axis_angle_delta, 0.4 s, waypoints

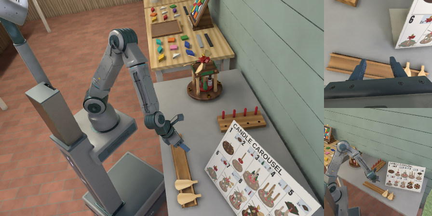R 156 -465 121, 34 -35 -87, -47 -87 16, 58. Base. Camera -387 -927 1027, 51 53 -67, 62 -77 -14

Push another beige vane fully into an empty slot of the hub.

position: -12.0 -6.1 -4.8; rotation: 0.35 -0.39 -0.85 16.8
base: 0.0 0.0 0.0
